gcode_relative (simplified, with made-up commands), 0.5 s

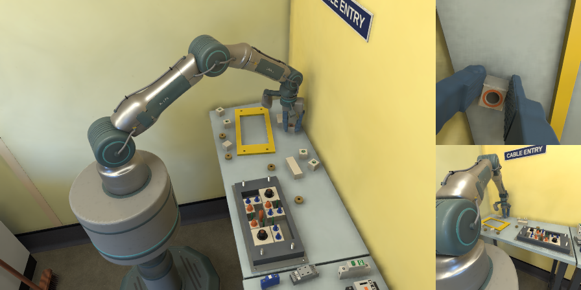R 725 20 29, 0 0 -100, -75 67 0, 29. Base. Camera 40 -889 973, 27 69 -67, 89 -45 -11

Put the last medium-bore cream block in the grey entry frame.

G91 G1 X-13.2 Y-12.2 Z63.2 A0.0 B0.1 C-3.8 S1.4
